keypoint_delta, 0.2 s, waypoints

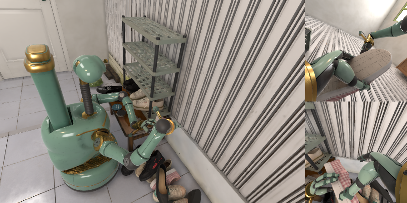R 120 579 549, -28 78 55, 95 13 30, 81, tips 13 -18 99, 17 95 102, 3 98 101. L 77 671 595, 72 0 -69, -6 100 -7, 74, tips 13 5 104, 18 -84 106, 3 -79 106. Camera 1150, 6 62 79, 100 -9 0

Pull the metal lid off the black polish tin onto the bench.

R512535476476446531471480524t500500500i500503498m500501500 L486503481527479530492512496t500465499i499529502m500518498
